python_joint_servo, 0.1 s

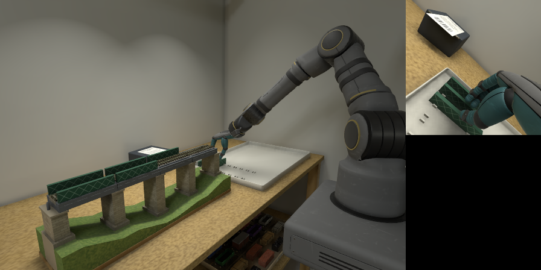R joints 55 37 42 110 41 0 -68, 556 -96 892, 15 9 -98, 99 1 15, 14, tips 12 26 104, 18 53 106, 4 53 105. Torso joints 539. Base. Camera 6 622 1181, 64 -74 -23, -76 -65 -1
arm.servo_j([0.961, 0.639, 0.735, 1.925, 0.710, 0.002, -1.181])
arm.gripper.move(0.014)
arm.move_thumb(0.012, 0.026, 0.104)
arm.move_index(0.018, 0.053, 0.106)
arm.move_middle(0.004, 0.053, 0.105)
torso.move(0.539)
base.move(0.000, 0.000, 0.000)

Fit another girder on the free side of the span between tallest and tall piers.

arm.servo_j([0.987, 0.645, 0.757, 1.937, 0.699, -0.001, -1.190])
arm.gripper.move(0.015)
arm.move_index(0.018, 0.054, 0.106)
